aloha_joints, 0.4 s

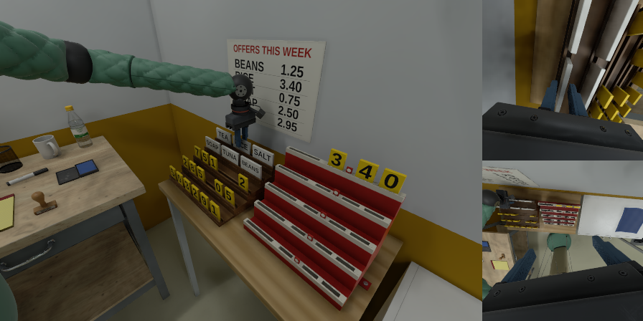R joints 136 49 -108 108 -57 98 -123, 653 -230 678, 0 0 -100, 0 -100 0, 110. L joints 74 34 -91 88 76 -79 -53, 841 138 90, 0 0 -100, -95 30 0, 22. Torso joints 890. Camera 199 -256 474, 72 45 -53, 51 -86 -3
[1.287, 0.601, -1.584, 1.537, 1.329, -1.387, -0.917, 0.20, 2.377, 0.849, -1.885, 1.891, -0.993, 1.704, -2.144, 1.00, 0.890]

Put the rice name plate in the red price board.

[1.287, 0.602, -1.585, 1.539, 1.327, -1.386, -0.915, 0.00, 2.376, 0.849, -1.885, 1.891, -0.993, 1.704, -2.144, 1.00, 0.890]
